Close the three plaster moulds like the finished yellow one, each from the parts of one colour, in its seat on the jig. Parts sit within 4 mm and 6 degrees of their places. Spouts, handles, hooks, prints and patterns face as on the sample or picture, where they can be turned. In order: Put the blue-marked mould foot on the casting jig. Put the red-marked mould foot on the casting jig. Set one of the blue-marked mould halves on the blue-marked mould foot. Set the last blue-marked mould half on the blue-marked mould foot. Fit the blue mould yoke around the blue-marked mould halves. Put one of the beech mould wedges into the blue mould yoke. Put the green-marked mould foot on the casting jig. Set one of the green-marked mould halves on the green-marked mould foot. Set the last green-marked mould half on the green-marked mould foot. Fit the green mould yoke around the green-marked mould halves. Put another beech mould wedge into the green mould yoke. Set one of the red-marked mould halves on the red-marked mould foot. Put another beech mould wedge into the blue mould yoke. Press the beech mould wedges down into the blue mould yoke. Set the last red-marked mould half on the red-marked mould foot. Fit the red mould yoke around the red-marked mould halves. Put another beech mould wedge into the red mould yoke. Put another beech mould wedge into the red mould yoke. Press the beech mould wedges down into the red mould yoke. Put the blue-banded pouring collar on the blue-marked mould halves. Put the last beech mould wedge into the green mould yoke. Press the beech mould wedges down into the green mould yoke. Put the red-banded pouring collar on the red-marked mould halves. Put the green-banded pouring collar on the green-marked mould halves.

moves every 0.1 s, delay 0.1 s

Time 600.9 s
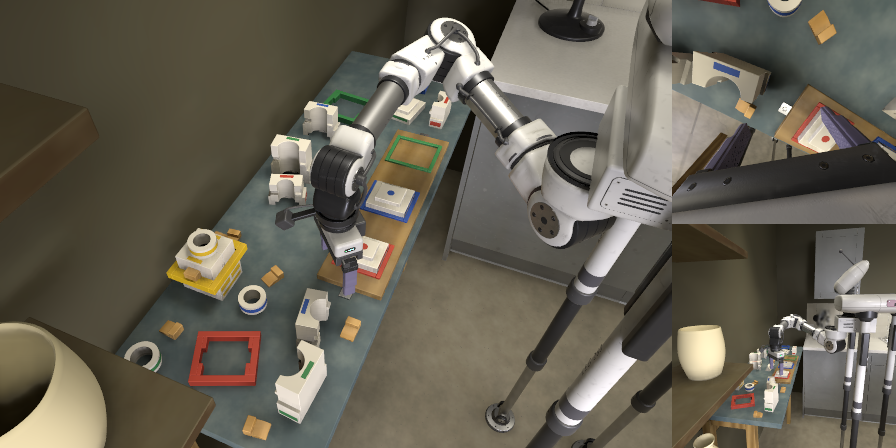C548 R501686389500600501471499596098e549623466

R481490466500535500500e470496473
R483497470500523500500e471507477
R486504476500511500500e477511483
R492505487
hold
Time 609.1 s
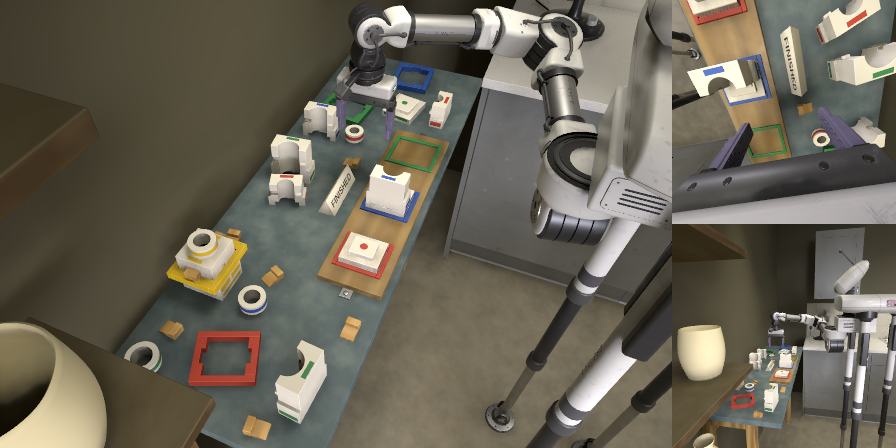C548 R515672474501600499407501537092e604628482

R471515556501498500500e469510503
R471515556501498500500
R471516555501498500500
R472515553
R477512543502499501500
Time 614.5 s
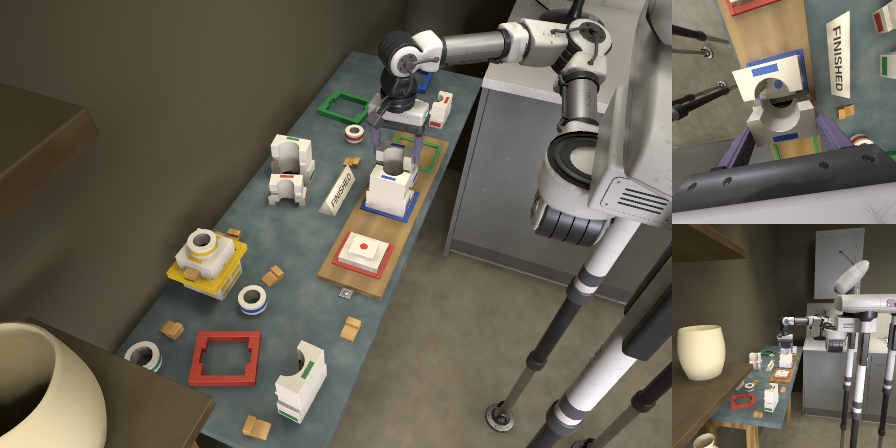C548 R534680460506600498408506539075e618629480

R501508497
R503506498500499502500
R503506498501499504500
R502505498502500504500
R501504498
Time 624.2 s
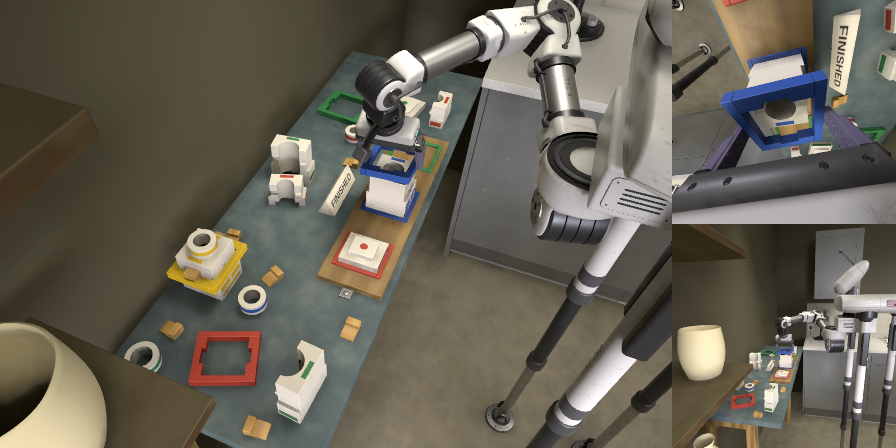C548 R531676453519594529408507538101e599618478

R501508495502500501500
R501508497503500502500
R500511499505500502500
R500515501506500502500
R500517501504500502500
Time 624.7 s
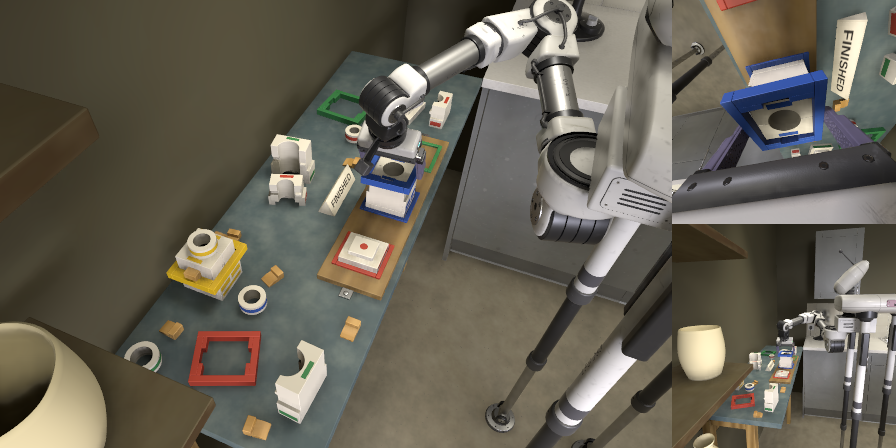C548 R532680451517593533408503538101e598618478

R500517501
R500516500
R500513500
R500508500
hold
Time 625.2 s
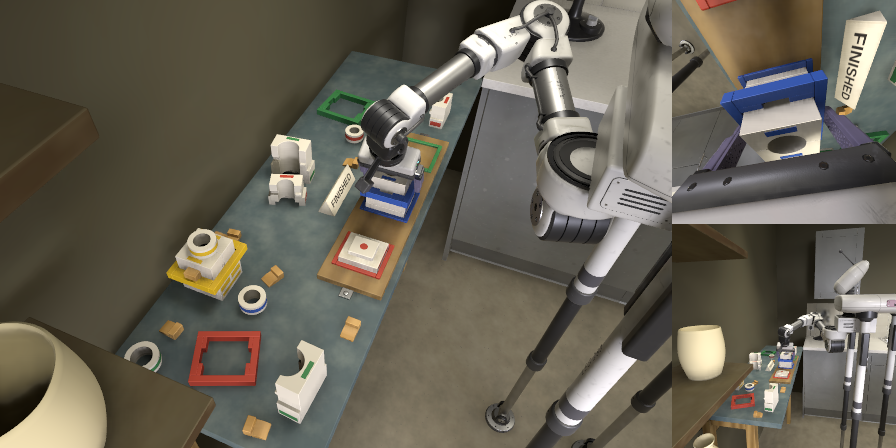C548 R532689451515591538408500539101e596621480

hold
R500502500500500500510
hold
hold
hold
hold
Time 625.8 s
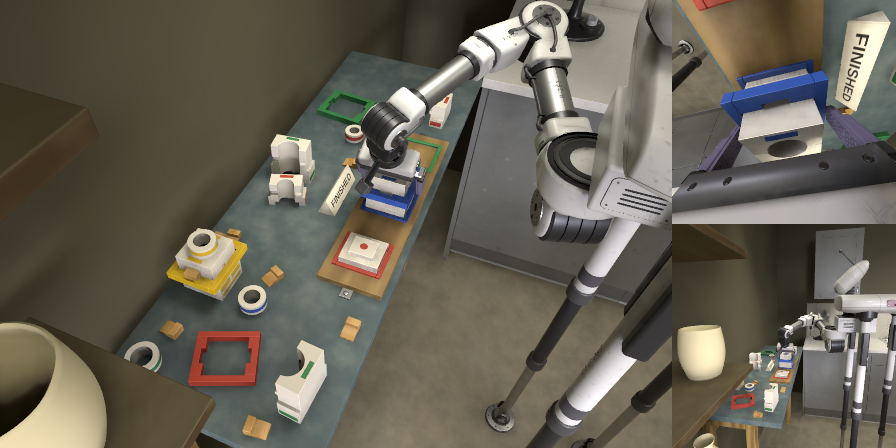C548 R532690451515591538408499539110e596621480

hold
R500489500
R499476499e503493497
R495463496499501501500
R489458492497502503500
R473471479492504508500
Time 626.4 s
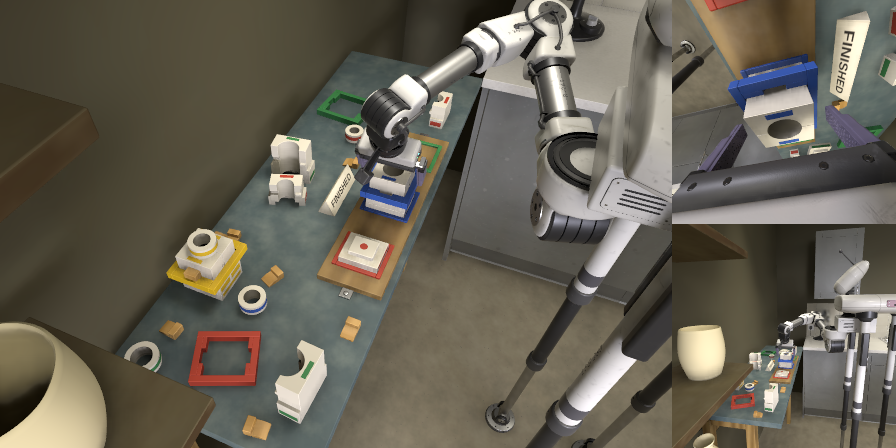C548 R531681451515592537408499539110e597618478

R458491466486507513500
R451508461483509515500
R451519460481511515500
R452525460479511515500
R452526461479511515500
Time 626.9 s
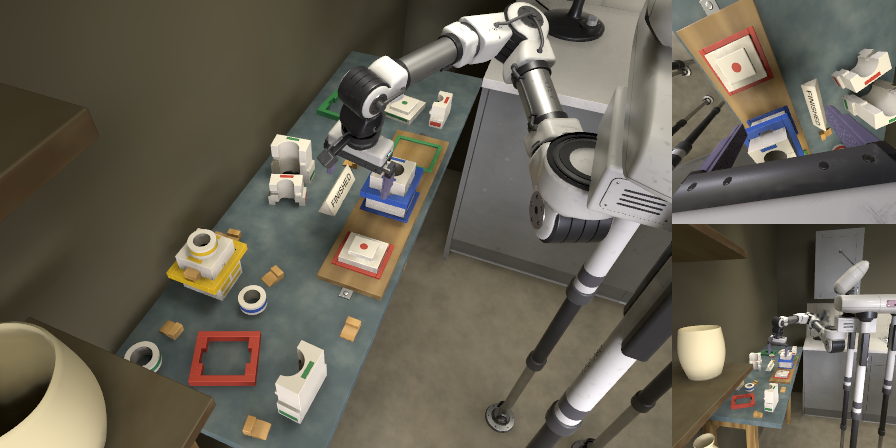C548 R510677434497599512416491553110e585623479

R452526461479510515500
R453526461478510514500
R454526462479509512500
R456525464482508509500
R465521471489505506500
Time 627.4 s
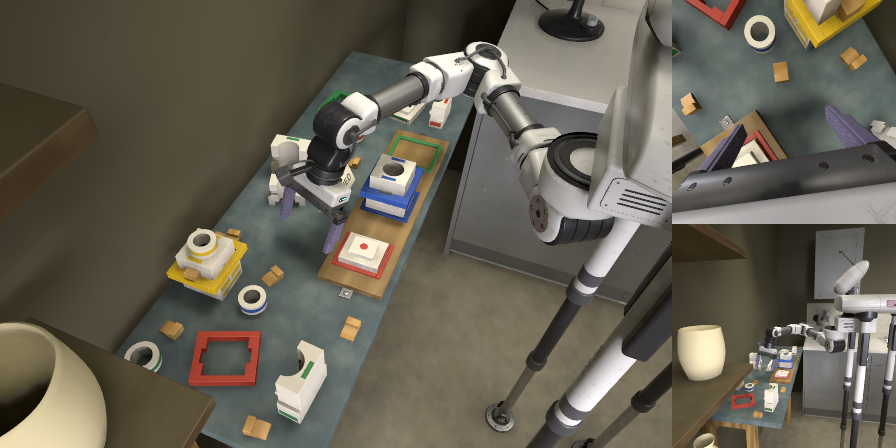C548 R484691413472593477429496571110e572644481

R475515480495502503500
R487508490
R496503497499500501500
hold
hold
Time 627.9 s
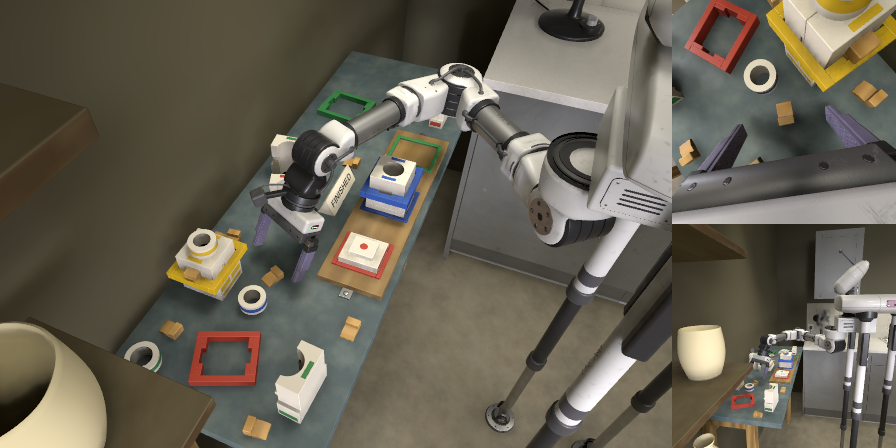C548 R473697404466589469433500574110e563651479

R501510500500501500460
R501520500500501500460
R501522501500500500460
R500518501
R500511500500500500460
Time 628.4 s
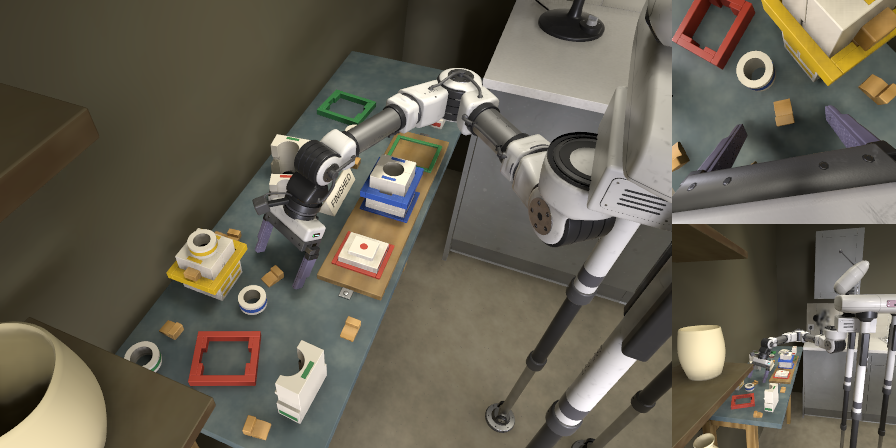C548 R473704404465588469433500574105e564655479

R500504500500500500460
R501501500500500500464
hold
hold
hold
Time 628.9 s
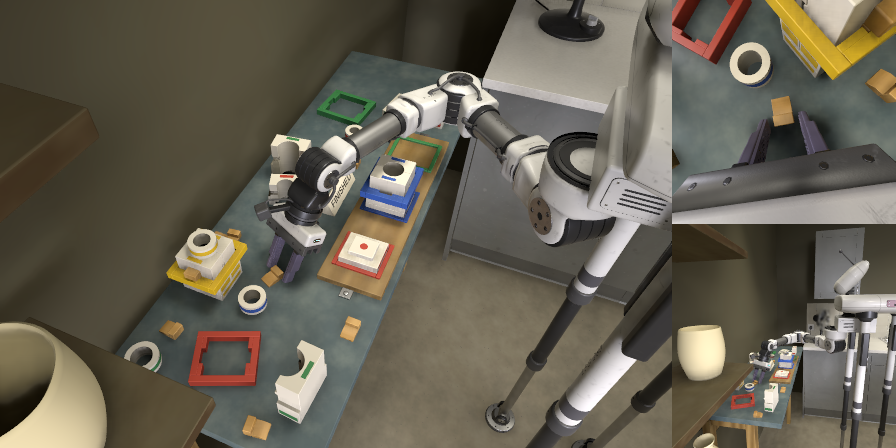C548 R473707404465588468433500574040e564656479

R500500500500500500460
hold
hold
hold
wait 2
R501489501
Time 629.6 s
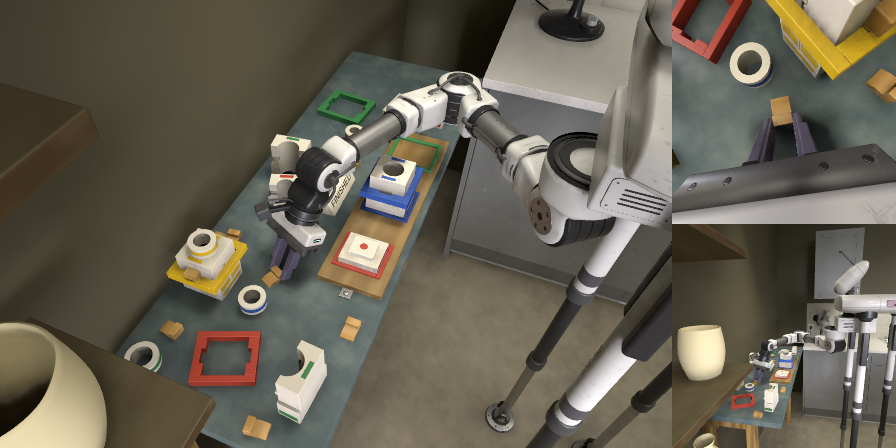C548 R473707404465588468433500574025e564656479

R504478504500502500500
R514469513496507498500
R523465522491512496500
R527467526485519493500
R527472526481526489500
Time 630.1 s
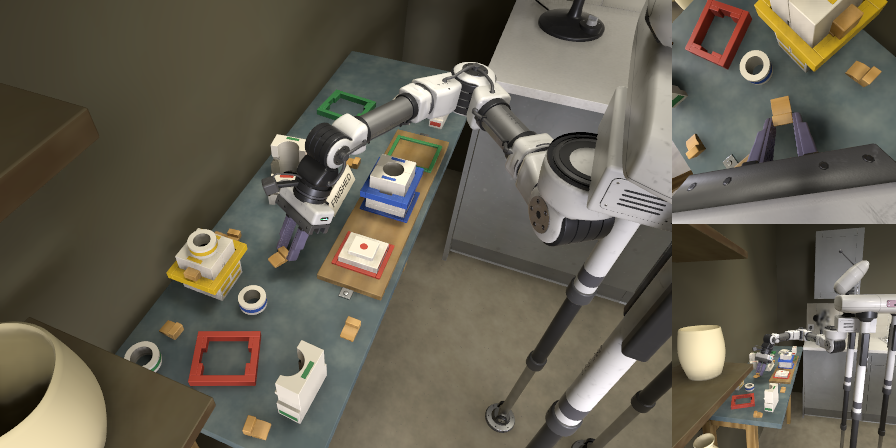C548 R479695409464587467441507581025e573652482

R526476524479528487500e542508506
R525479523478527487500
R525481523478527486500
R525482524479526485500
R525481523479525484500
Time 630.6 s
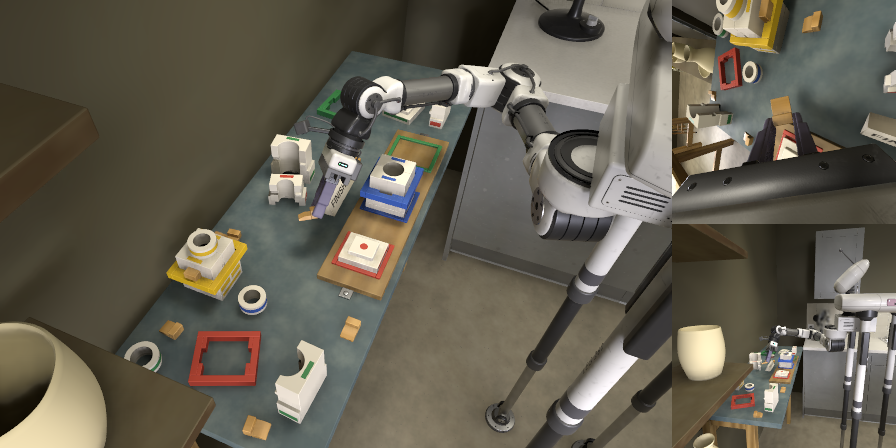C548 R493681423462580452492548587025e596655485

R525481523478525483500
R525481524478524482500
R525481524478523481500
R525481524478522480500
R525481524478522480500
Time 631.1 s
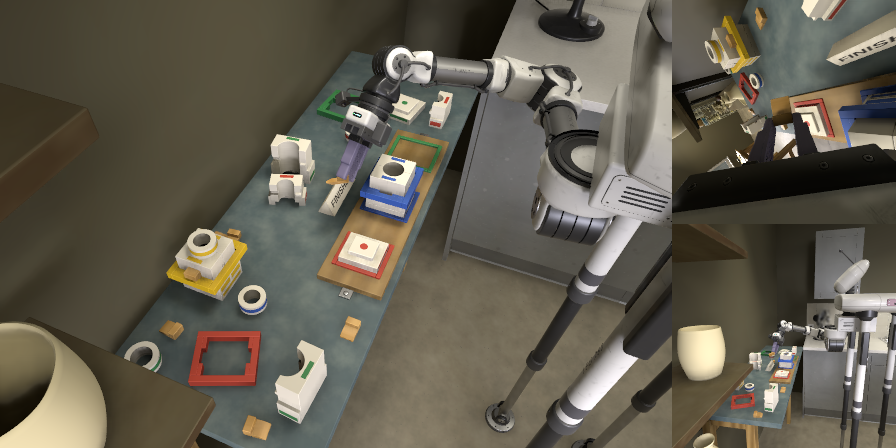C548 R507671436462570440547571552025e616654483

R525482524478521479500
R526482524478520478500
R526483524478519477500
R527486525478518477500
R530492529478517476500
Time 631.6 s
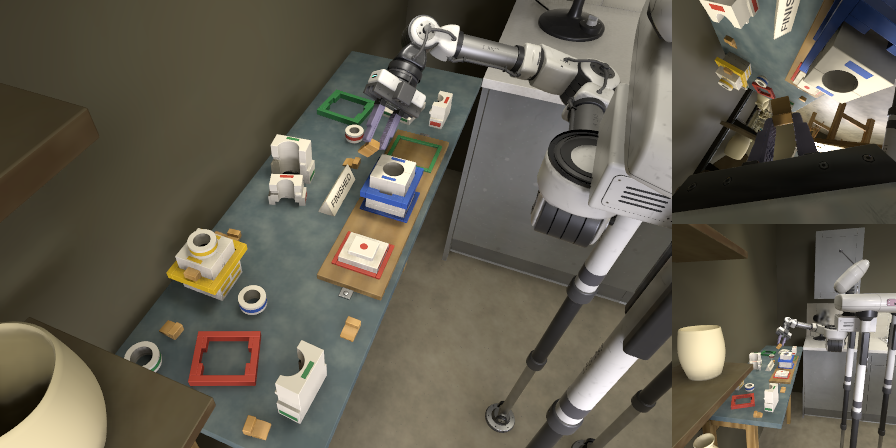C548 R521661449461558428584554497025e631649478

R532501531479516477500
R527521526484512483500
R519540518490507489500
R510542509
R503532503499500498500
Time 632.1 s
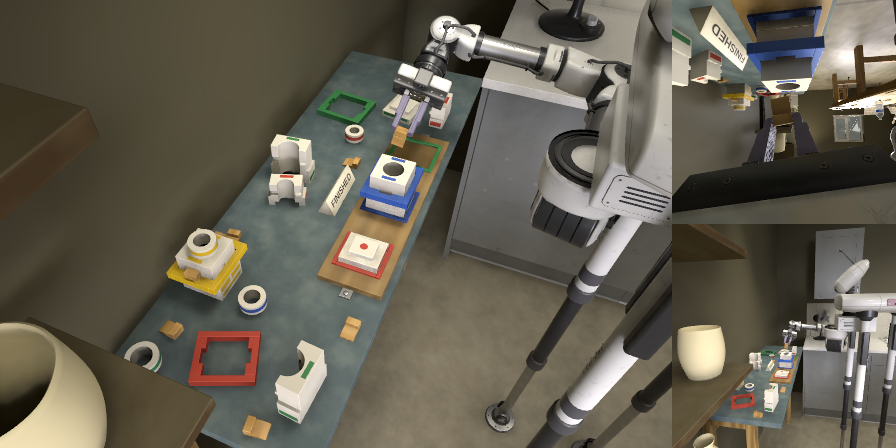C548 R535665462460547421592517463025e642649473

R500517500
R500506500
R500501500501500500500
hold
hold
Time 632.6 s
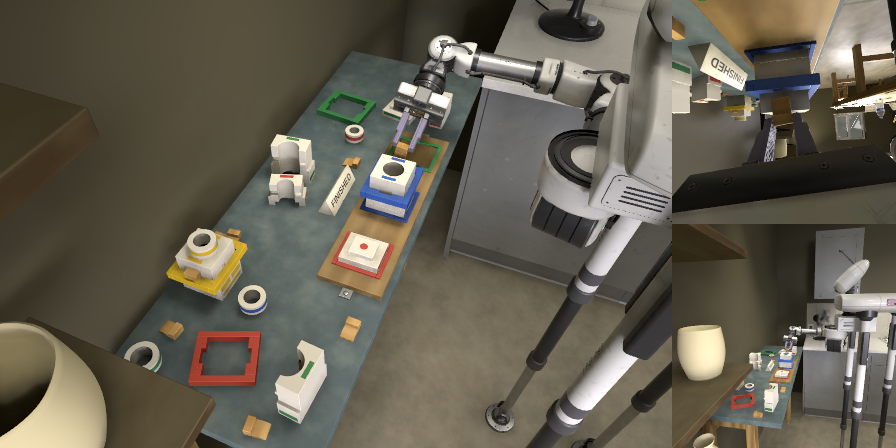C548 R537676464461546421592513462025e642653473

R500500498
R499501495
R499503494
R499505494500499500500
R500505495
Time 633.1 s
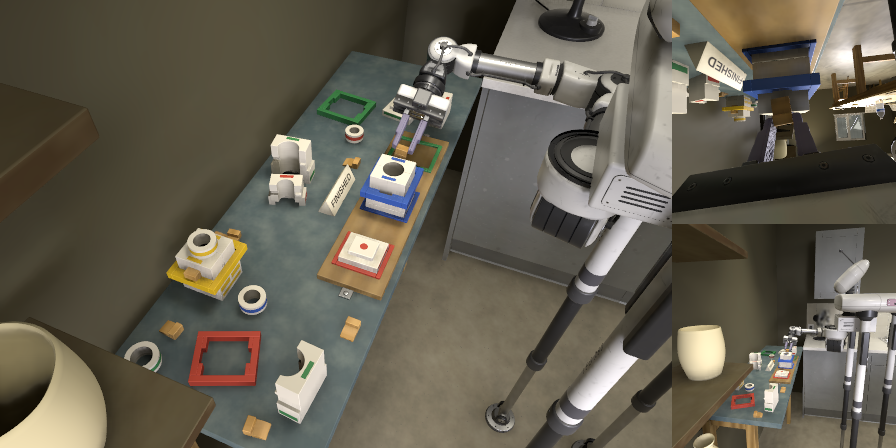C548 R537677462461547421592513462025e642653473

R501505497500500499500
R501505499498500495500
R500504500497500492500
R497505500497500492500
R497507500498500494500
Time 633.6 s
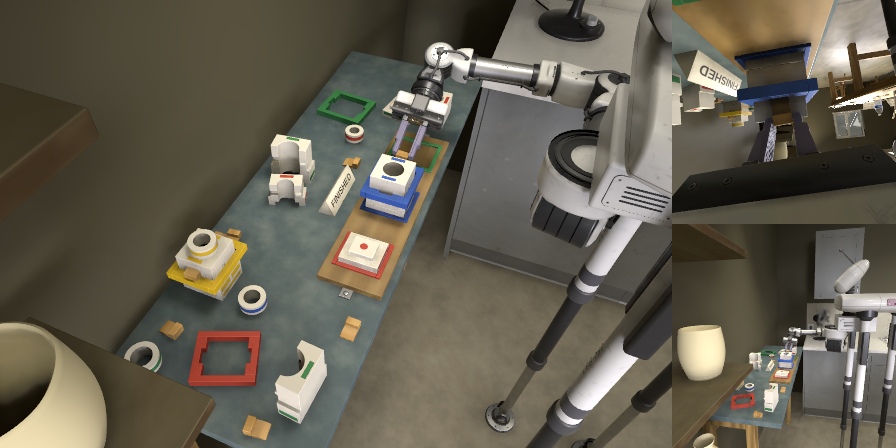C548 R537679461464547419593506463025e641652474

R498510499499500497500
R498511498
hold
hold
R498507498
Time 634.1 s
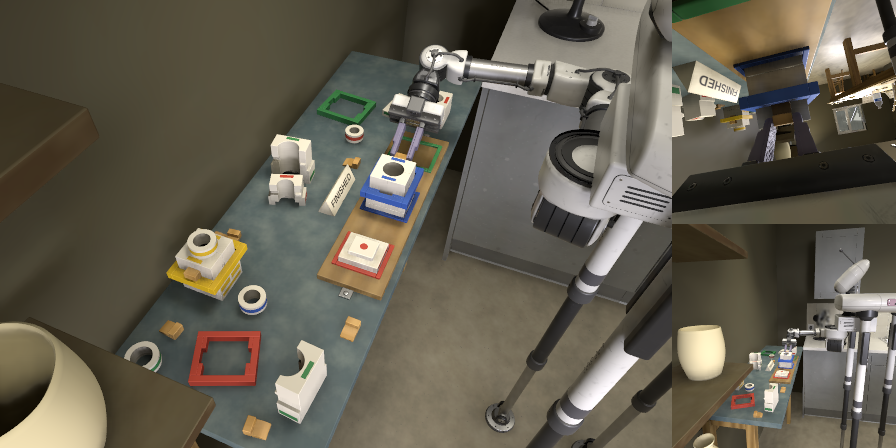C548 R536681461466546418593501462025e639652475

hold
R499506498501500499515
hold
hold
hold
hold
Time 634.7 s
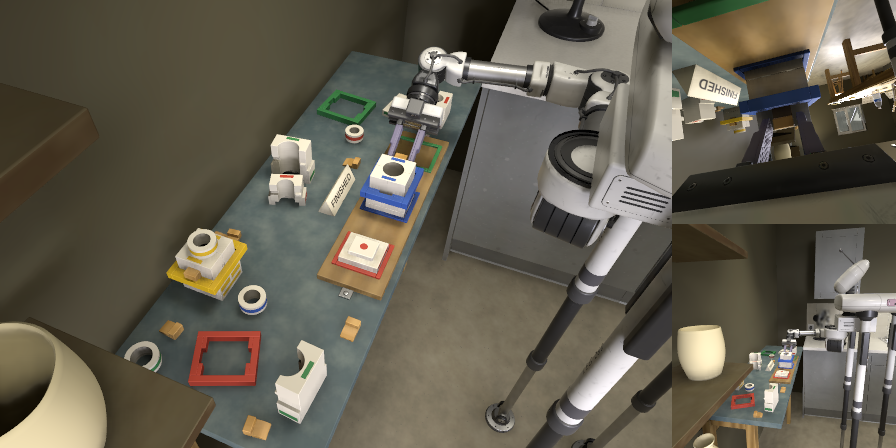C548 R536683461467547418593500463040e639653475

hold
hold
hold
R502492507500500500540
R504485517502499501540
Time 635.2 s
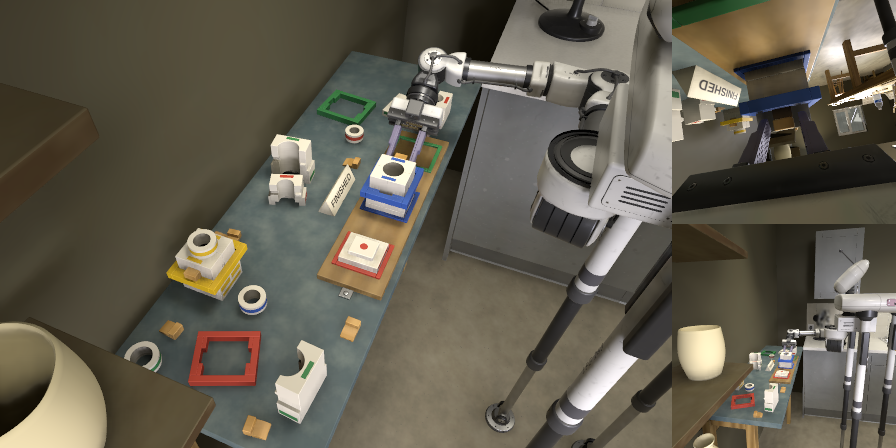C548 R536683461467547418593500462040e639652475

R506491534509495504540
R507503549518491508540
R507510554525486511540
R507513552530481512540
R507514550531477511540
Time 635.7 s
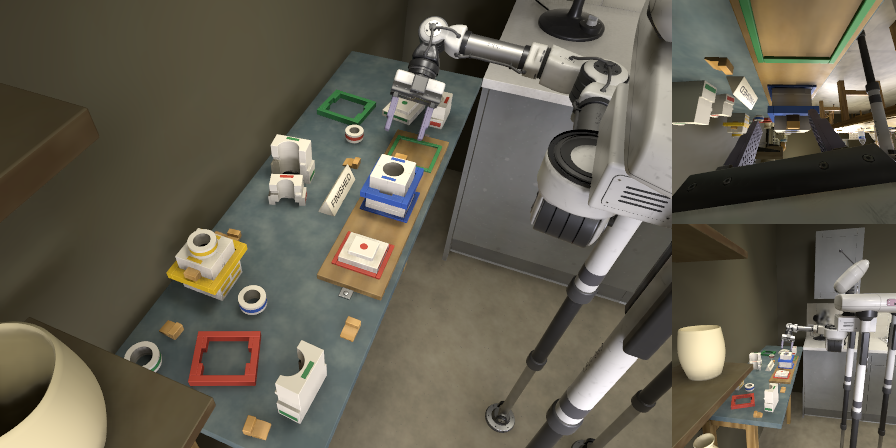C548 R539682483472565430596521481073e634648477

R507514550531475510530
R507514551531474508500
R507514552530473505500
R507514552529471502500
R507514552528470500500
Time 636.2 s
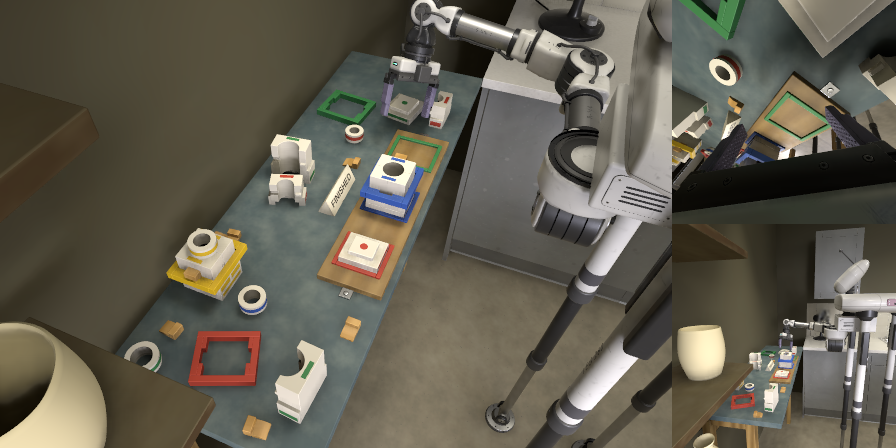C548 R543688508484590460588531536110e626644480

R508513555526470498500
R508512555523471496500
R506511548516480496500
R504508537509490497500
R503505521504496498500
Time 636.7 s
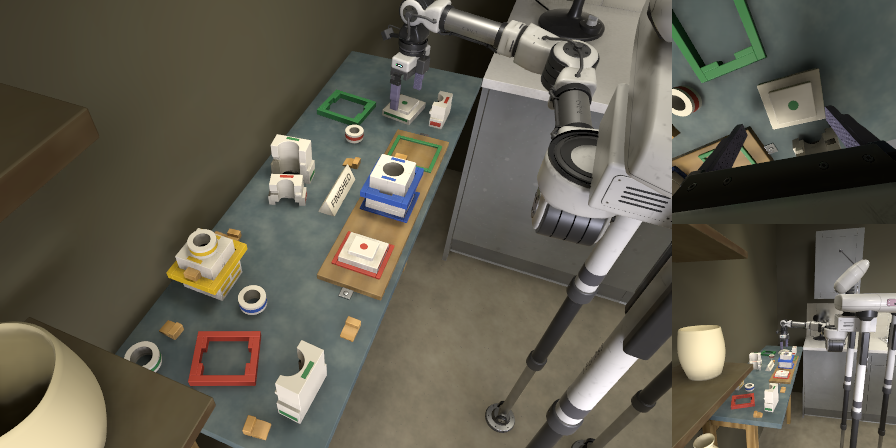C548 R547695537499600497557503582110e618641482

hold
hold
hold
R499511498501500501500
R499522497
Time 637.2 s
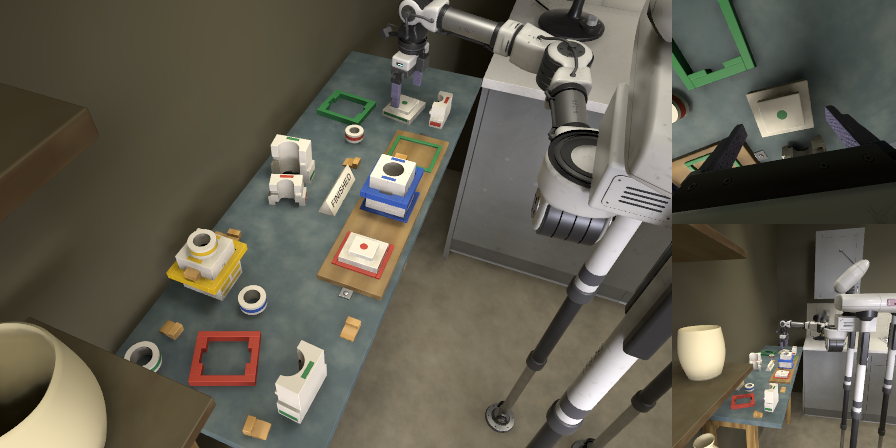C548 R547696541500600500555500584110e616641483

R499525497
R500522499
R500513500
hold
hold
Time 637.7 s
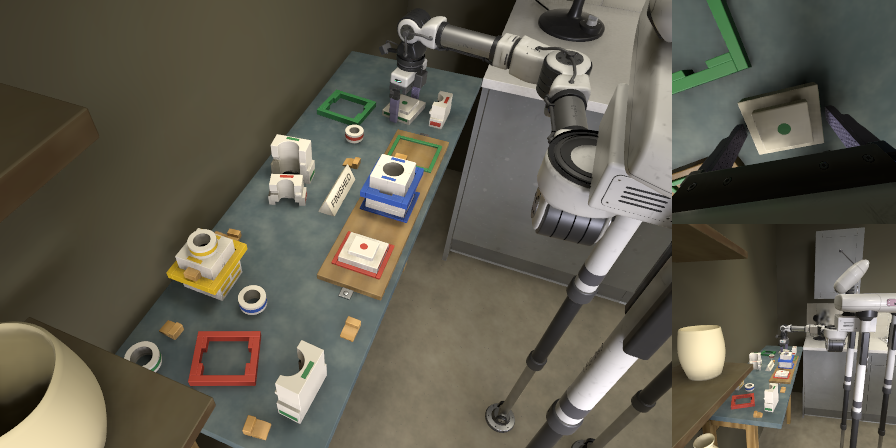C548 R547706540500600500555500584110e617646483

hold
R500500500500499500460
R500500500500499500460
R500500500500500500460
R500500500500500500460
R500500500500500500460
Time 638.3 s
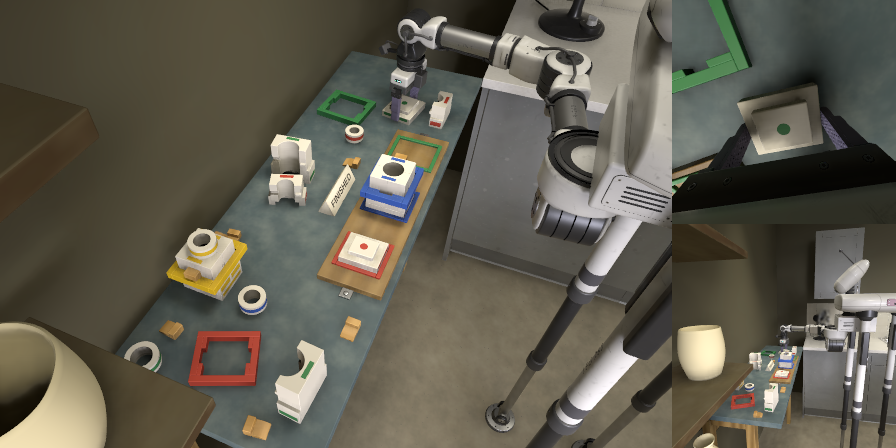C548 R547706540500600500554500584094e617646483

R500500500500500500490
R500500500500500500490
R500500500500500500490
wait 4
R500488500
R500475499500502500500
R501461492499510500500
R501454482499519499500
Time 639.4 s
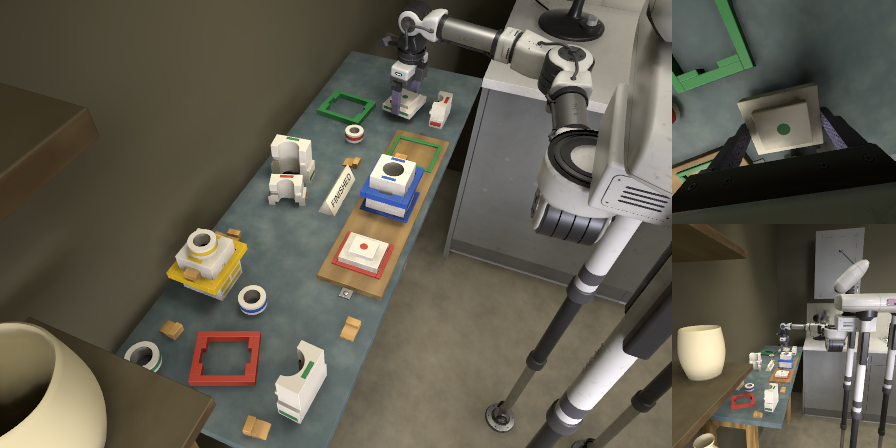C548 R547699539500600500557500582093e617644482

R500462470499529499500
R499477459498536499500
R500492454497539498500
R500500452497539498500
R500506451497539498500
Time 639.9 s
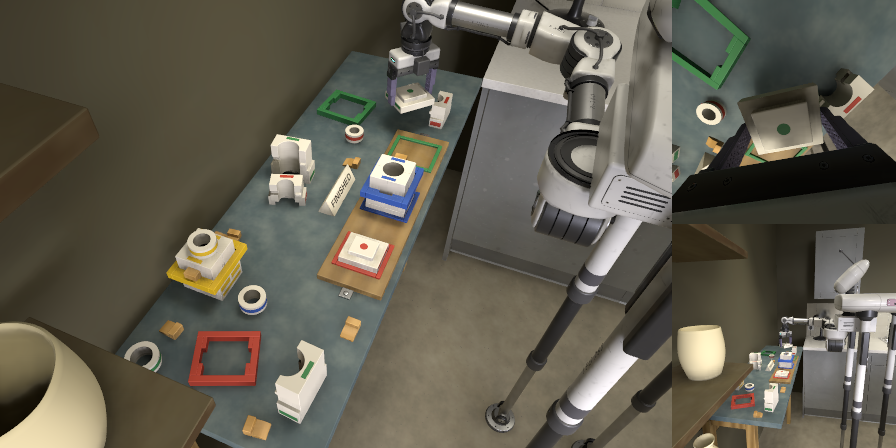C548 R547686520502600498594499535093e624633479

R500509451498540498500
R500512450498539497500
R500514450498535497500
R500517459498524498500
R500518472499512499500
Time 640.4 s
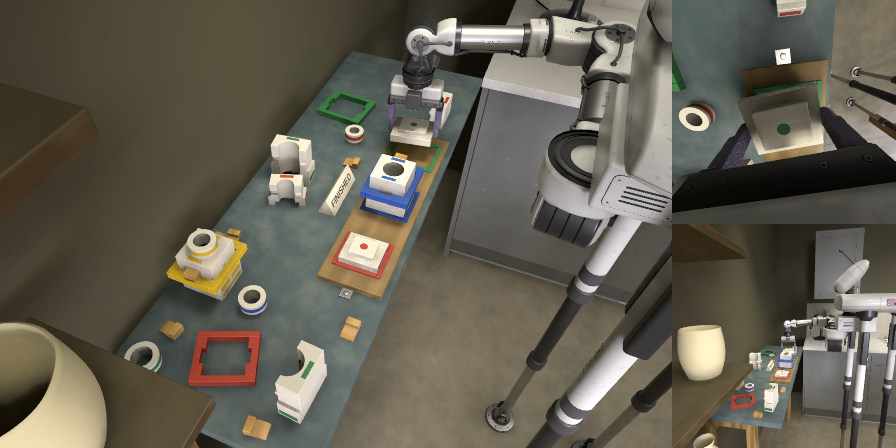C548 R547692493503600494594495467093e632628475

R500512485
hold
hold
hold
R502505505
R504510508
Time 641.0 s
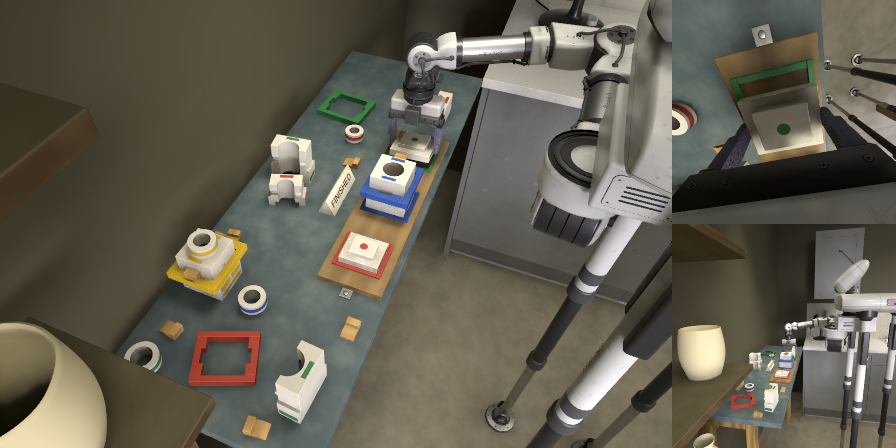C548 R547696488504600493592494462093e633628474

R503510507
R501507505
R499504505
R499503505502500501500
R499504502504500502500
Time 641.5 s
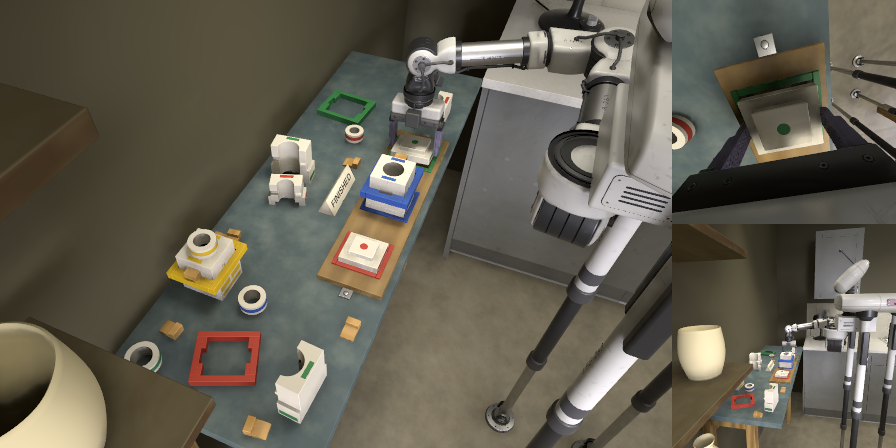C548 R548700491504600493592494462093e633631475

R500504499505500502500
R500504499504500502500
R500504498503500502500
hold
hold
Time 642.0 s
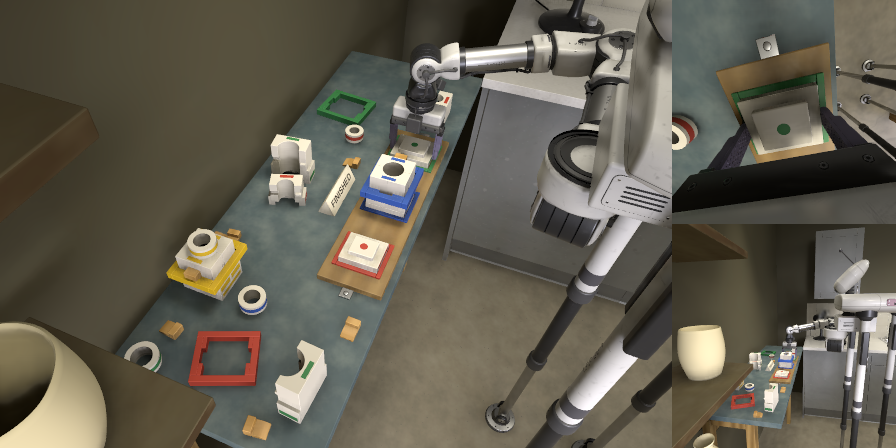C548 R548702492500600501592500461093e636631474

hold
R500501500499500500516
hold
R500501500500500501500
hold
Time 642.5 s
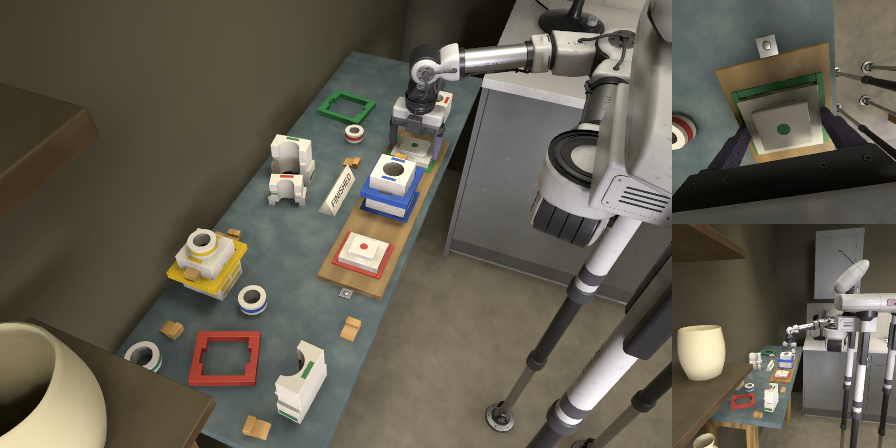C548 R548703491501600500592499462093e635631474

hold
hold
hold
hold
R500489500e501498499
R500476499e502492497
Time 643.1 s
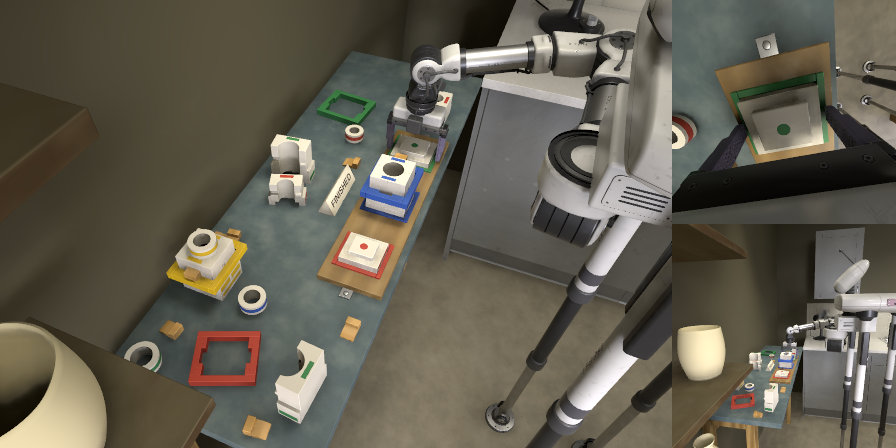C548 R548702491500600500592500462109e636631474

R498461493500499500500
R494453484500498500500
R487457469500494500500
R482467455500490500500
R478479446499486500500e482494506
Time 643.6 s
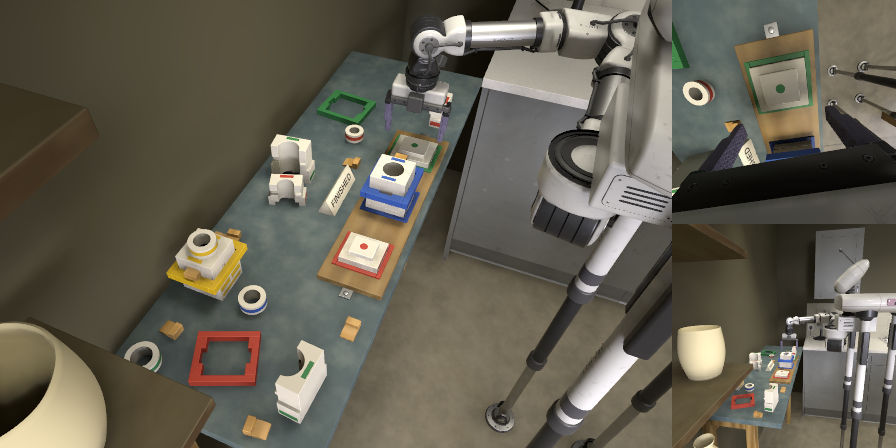C548 R545683484500600501594501466109e635622471

R477488442499483499500e474510515
R476495441499481500500e468509516
R476498441500480500500e463498512
R477499441500479500500e457494509
R477499440499479500500e451493507
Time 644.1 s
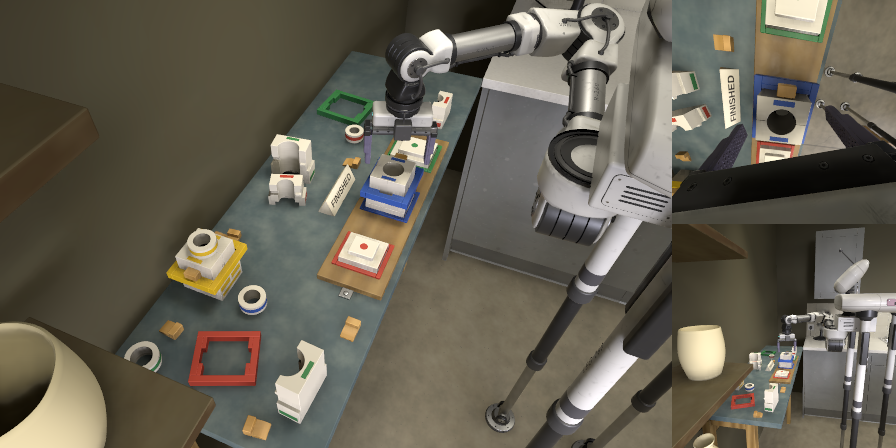C548 R532676450500600501600500501109e620621477

R476499441499480500500e446494506
R476498441499480500500e437507507
R476498441499480500500e432510502
R476499441499480500500e433501493
R477499441500480500500e434493484
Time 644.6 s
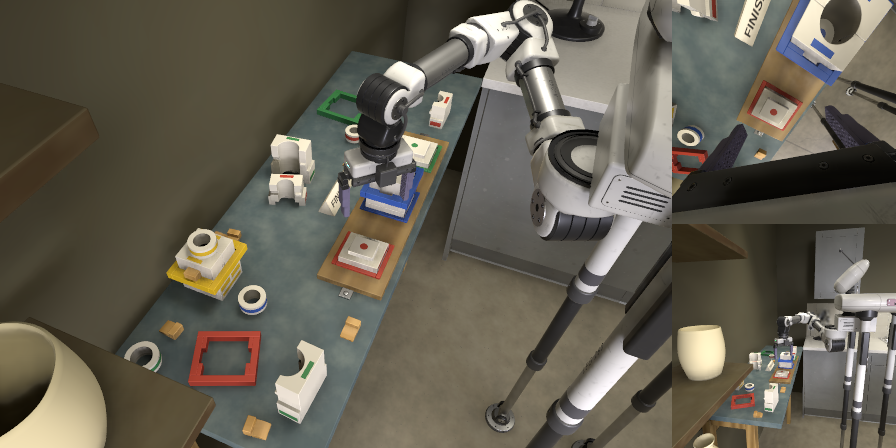C548 R519675417500600500592499539109e588621479

R477498441500479500500e434493478
R476498441499479501500e434501474
R476499441499480501500e432514471
R476499441499480500500e436512464
R476499441499480500500e444504458
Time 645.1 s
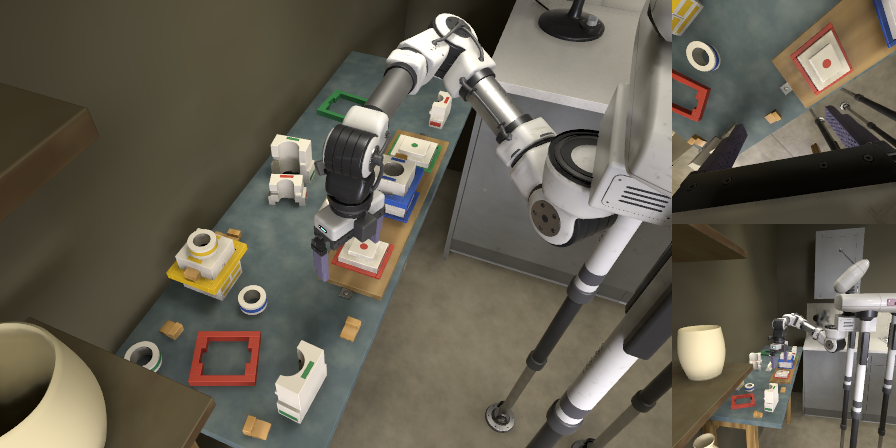C548 R507675388500600501573499568109e551621467

R476499441500482501500e451500454
R476499441500484501500
R476502442500488500500
R477505445499492500500
R482509456499495501500
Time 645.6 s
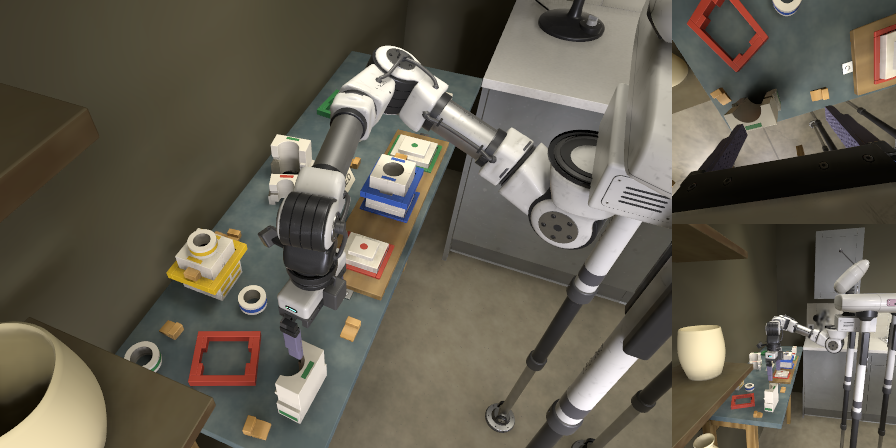C548 R493675352501600501546499589109e524621440

R488512471
R493508487
R497503497
hold
hold
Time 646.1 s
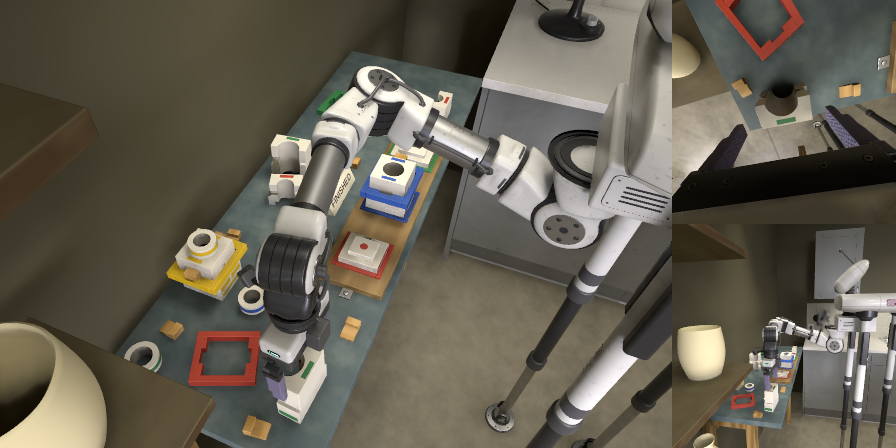C548 R489679342500600500544500590109e517623427

R500511500500500500488
R501522500
R501525500
R500522500
R500513500
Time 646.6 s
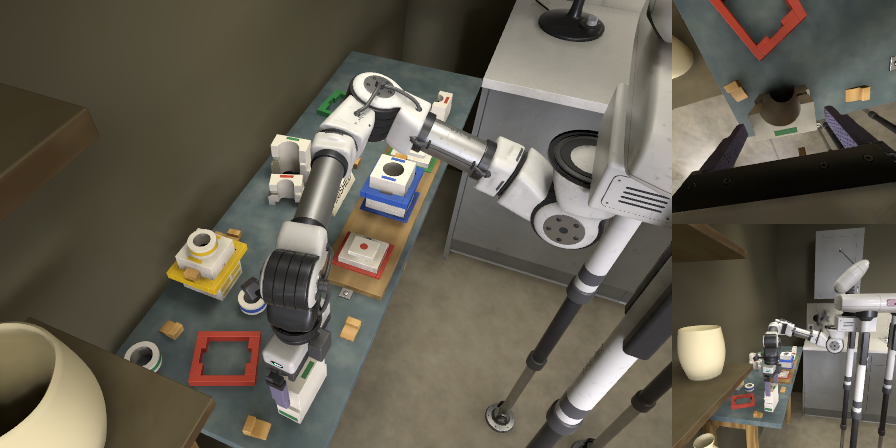C548 R489687342500600500544500590100e516626428

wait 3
R500500500
hold
hold
R500500500500500500460
R500500500500500500460
R500500500500500500460
R500500500500500500460
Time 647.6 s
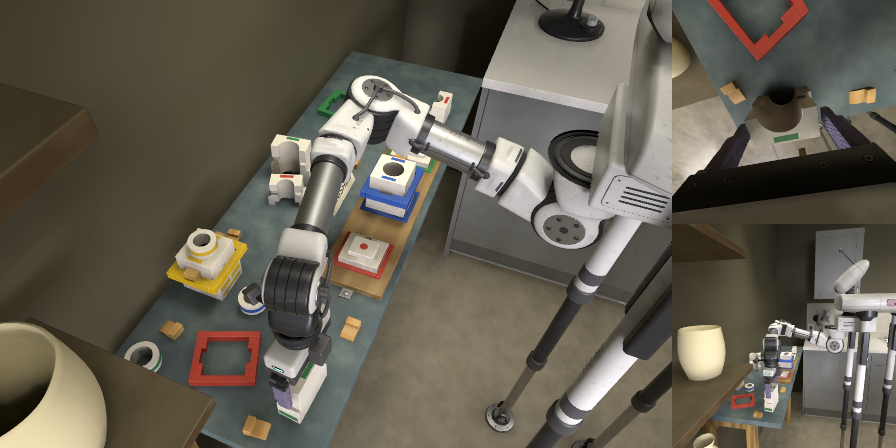C548 R489689342500600500544500590092e516628428

R500500500500500500460
R500500500500500500490
R500500500500500500490
R500500500500500500490
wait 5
R500488500e501498501
R501475503
R506465515500502500500
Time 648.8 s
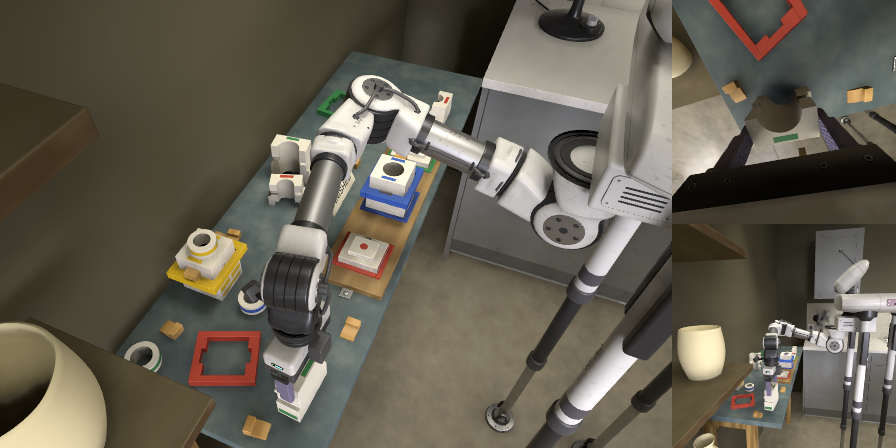C548 R489686342500600500544500590082e516627428

R511460529500505500500
R516465543500508500500
R520473553500512500500
R522481558500516499500e540492549
R523485559500519498500e543498548
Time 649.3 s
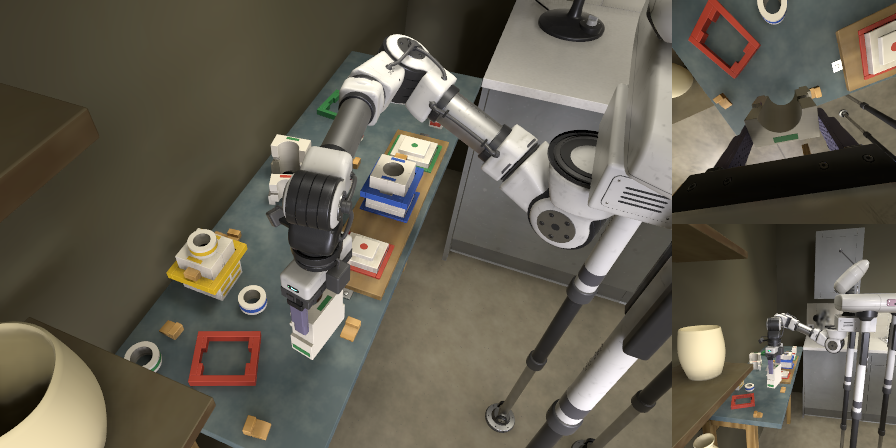C548 R497669363500600500557501582082e528618444

R523488559500520498500
R523489560500521499500
R523489560500521499500
R523489560500521499500e558502532
R522489559501521498500e558505528
